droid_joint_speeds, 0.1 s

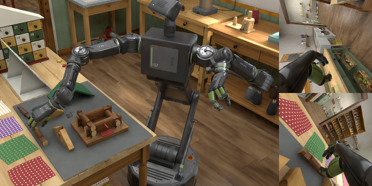R joints 89 41 -105 62 42 -65 59, 662 -451 80, -3 -44 -90, 89 -42 18, 34, tips 15 22 125, 24 71 126, 6 71 125, -10 40 66, -21 39 60. L joints 59 73 -23 128 58 -93 -9, 444 395 310, 35 61 -71, -86 50 0, 35, tips 15 -22 124, 24 -72 126, 6 -72 125, -10 -40 66, -21 -39 59. Torso joints 367. Base. Camera 1560 492 1049, -77 -34 -54, -40 92 0

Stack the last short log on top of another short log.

[-0.09, -0.04, 0.01, -0.12, -0.03, 0.10, 0.02, 0.65, 0.000, 0.000, 0.000, 0.000, 0.000, 0.000, 0.000, 0.000, 0.000, 0.000, 0.000, 0.000, 0.000, 0.000, 0.000, 0.00, 0.00, 0.00, 0.00, 0.00, 0.01, 0.00, 0.64, 0.000, 0.000, 0.000, 0.000, 0.000, 0.000, 0.000, 0.000, 0.000, 0.000, 0.000, 0.000, 0.000, 0.000, 0.000, 0.000, 0.000, 0.000, 0.00]
